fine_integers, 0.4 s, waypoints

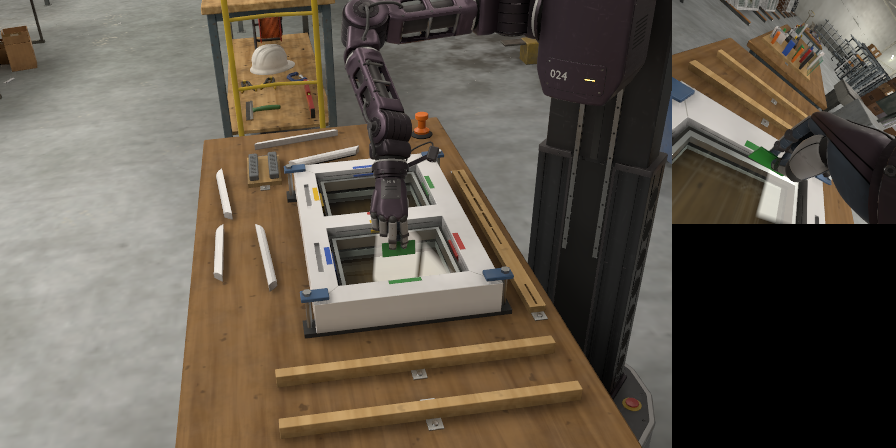R 543 -127 978, 0 0 -100, 83 56 0, 0, tips 13 32 104, 23 41 105, 4 44 105, -8 36 47, -18 35 43. Base. Camera 1432 483 1675, -65 -55 -52, -62 78 -5
54288,-12723,97796,14681,27768,3,0,1287,3232,10406,2251,4108,10482,367,4412,10467,-819,3623,4702,-1839,3469,4297,0,0,0

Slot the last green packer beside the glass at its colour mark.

53778,-12403,94266,12062,29023,30,0,1689,4996,9684,1733,3218,10112,405,3574,9970,-827,3641,4695,-1811,3470,4292,-2,1,0
